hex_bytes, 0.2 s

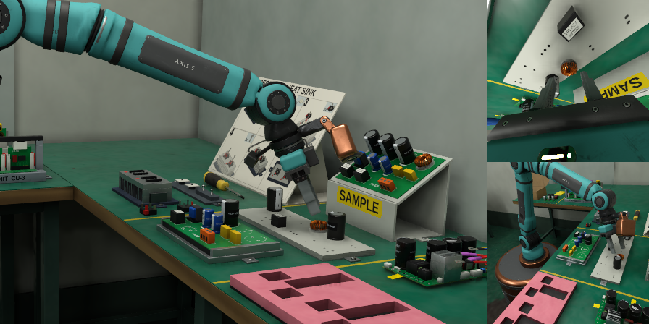R 159 377 1596, 43 90 -4, 8 0 100, 48. Camera 442, 1 18 98, 100 -4 0

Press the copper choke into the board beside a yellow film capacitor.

7DE81283B7EC7F57DC901
